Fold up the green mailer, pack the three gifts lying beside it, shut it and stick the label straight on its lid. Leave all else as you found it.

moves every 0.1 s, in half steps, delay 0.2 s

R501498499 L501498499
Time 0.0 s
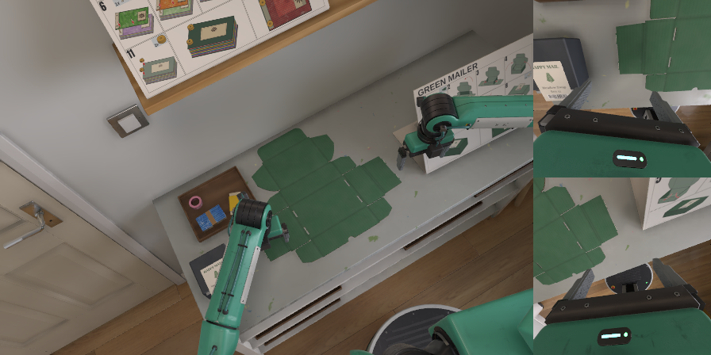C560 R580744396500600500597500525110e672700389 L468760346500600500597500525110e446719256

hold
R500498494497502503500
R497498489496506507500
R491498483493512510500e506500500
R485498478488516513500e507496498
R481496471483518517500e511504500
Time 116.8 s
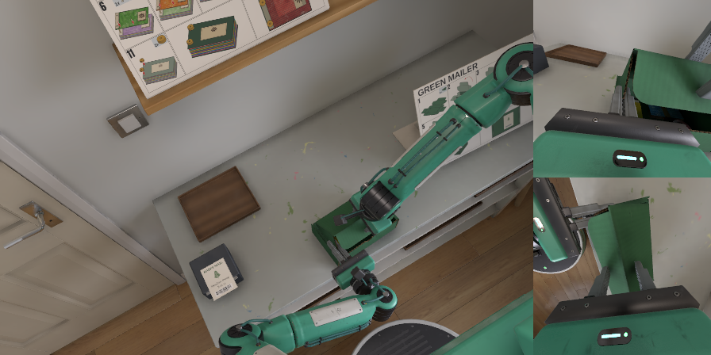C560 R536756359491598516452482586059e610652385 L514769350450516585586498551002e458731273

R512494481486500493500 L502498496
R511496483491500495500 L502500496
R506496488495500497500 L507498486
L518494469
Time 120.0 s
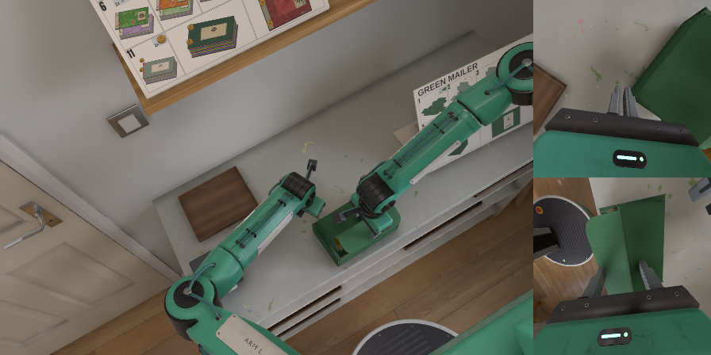C560 R538755355497600504451495587062e612653386 L502765376512598517579500439005e446685292

L549524518480528486500e555532550
L550522516480528486500e559534548
L550522516480528486500e567534549
L547522517482526487500e573534550
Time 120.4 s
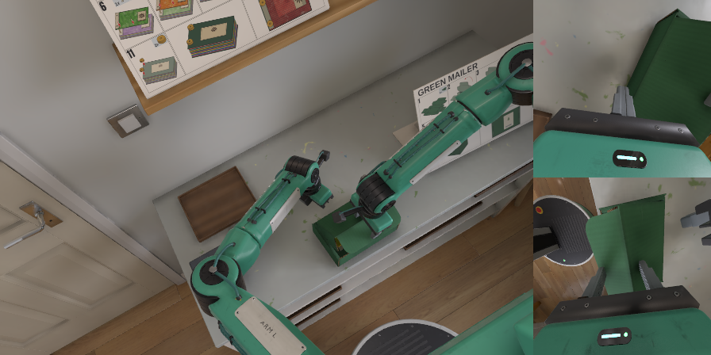C560 R538755355497600504451495587062e612653386 L512770381525597497563482425000e457691302

L542518514484522487500
L533514510488518492500
L518508505493510496500
hold
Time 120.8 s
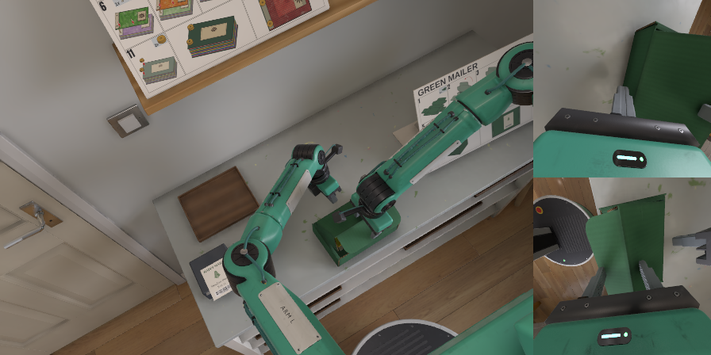C560 R538755355497600504451495587062e612653386 L521774384531593480547467418000e471697311

hold
hold
hold
L505500491
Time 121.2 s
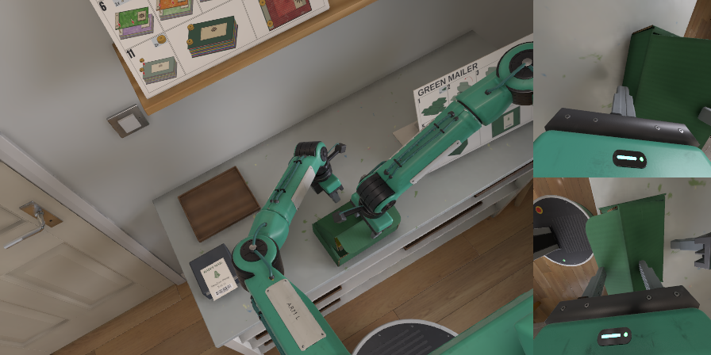C560 R538755355497600504451495587062e612653386 L522775385531592479546465418000e472697312

R501502498502500501497 L511502483
R499508502509498505500 L512504481
R498516508518498509486 L509504482
R496518516525500513500 L506502488
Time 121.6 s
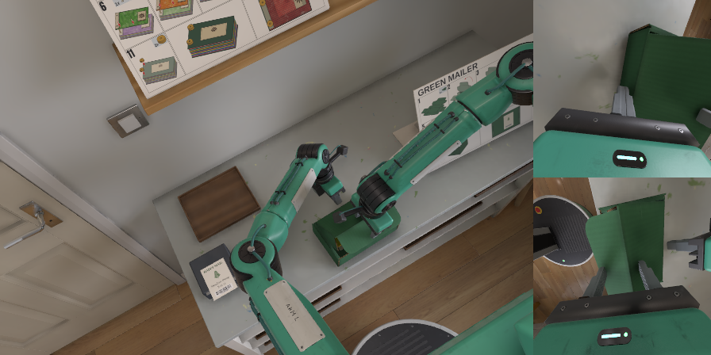C560 R538756355496600507451492587060e611653386 L524775382531593479546466418000e471698311

R494518517530500515493
R496518512532500516500
R500520504532500516500e475516496
R504526497533500519500e470534494
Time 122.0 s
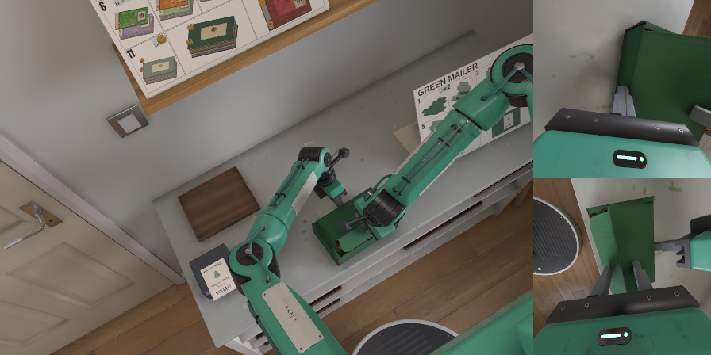C560 R537760358485595527453469583041e608654385 L524776381531593479546466418000e470698311

R506530492531500518500e480560499
R505530489528500516500e483570498
R505524491519500512504e493562501 Le505498503
R505516489504500502500e507536504
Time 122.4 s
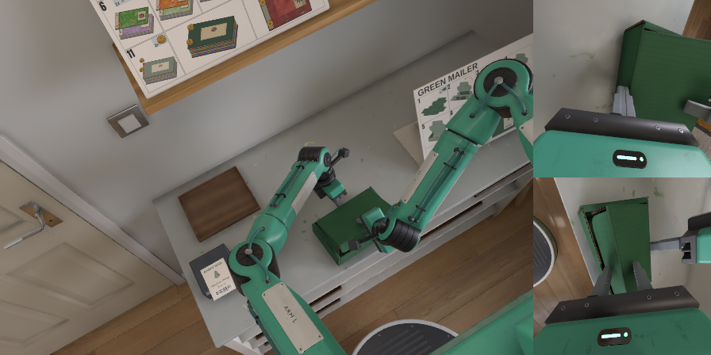C560 R538765357473584547458446573041e603664385 L524776381531593479546466418000e470698310

R508510488488500492504e509506505 L502498496
R510512485478500486500 L494488499505498503500
R508510484471502483504 L479470501512498506510
R508512484469502482500 L461452503519500512507
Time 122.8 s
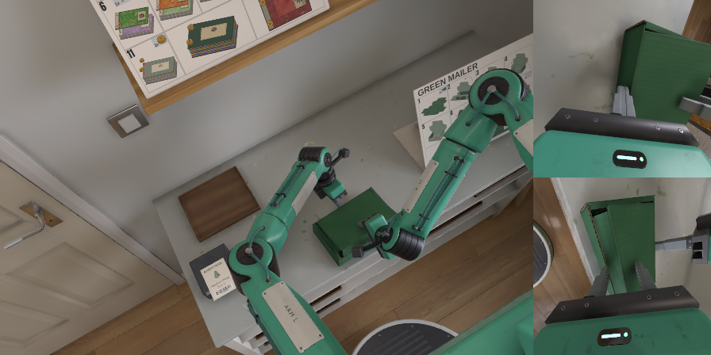C560 R539768355476588542456452576048e605667385 L524775381531593481547467418000e469697310

R507516486468500484504 L446442500525500517500
R505518489468500484500 L432448488528498521504e434446458
R505518489471500483503 L422460476529498522506e430450447
R505516491474500485500 L417470469530500520500e432462439
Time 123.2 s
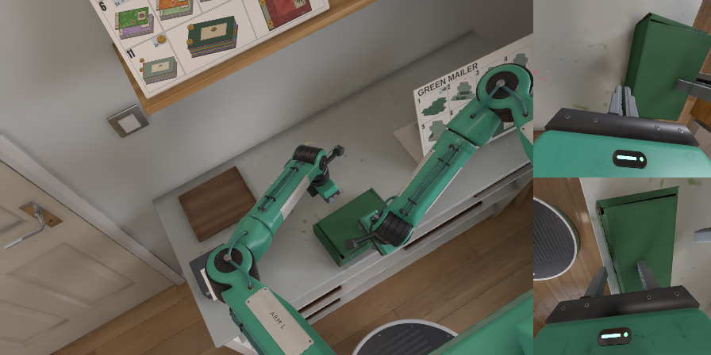C560 R540772352489597520452477585057e608666386 L512764381519598498550488414006e456687303

R502514492479500489500 L414474466529500519500e437468434
R503508495488500494500 L417482456529498519500
L425490449529498522505
L432502439529498522500
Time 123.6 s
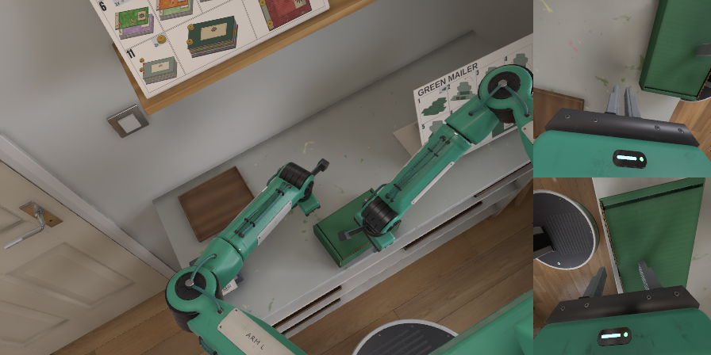C560 R541774351497600505451494587060e609668386 L494759373504598520551516415010e442679287

L437508430529500522500
L441512426528500521500
L443514426529498519505
L441512426530498520500e472518401
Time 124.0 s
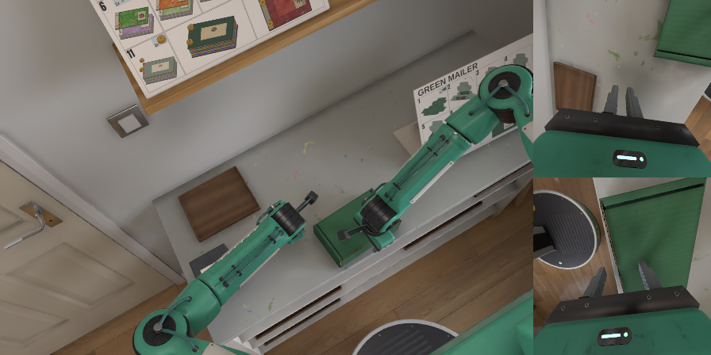C560 R541774351497600506451494587061e609668386 L479761358488590541547542422015e431679267

L442512424529500522503
L444510425529500522500
L445510423529498522503
L442508424531498522500
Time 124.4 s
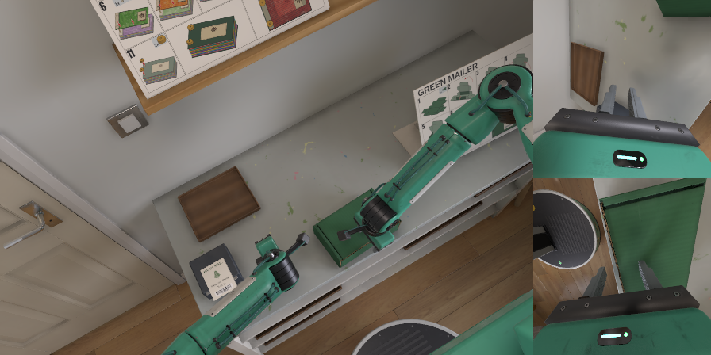C560 R541774351497600506451494587061e609668386 L467764342475576560539565435023e426684243

L442508424531500522500
L442508424529500522500e507502407
L445508423530498520505e509498420
L446506426530498520500e511498429
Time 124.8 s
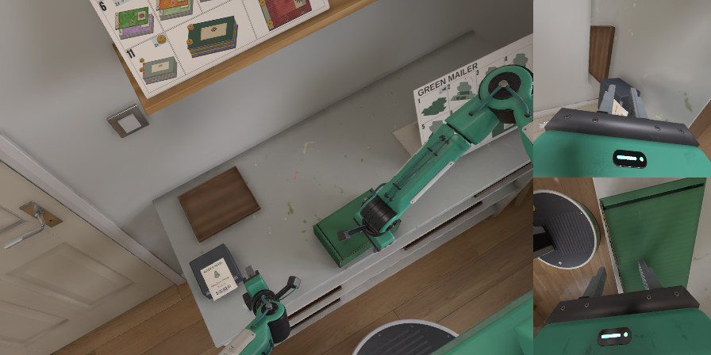C560 R541774351497600506451494587060e609668386 L454766325464556575528583452026e427686219

L448506429528500521500e511498443
L463504445520500517500
L478500464515500510500
L490498484
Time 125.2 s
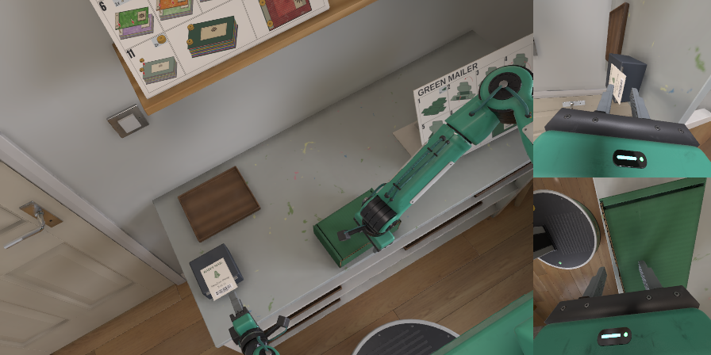C560 R541774351497600506451494587060e609668386 L443768310457535583516594469031e429686206

L498498495
L503498499501500503500
hold
L502498501500500500500
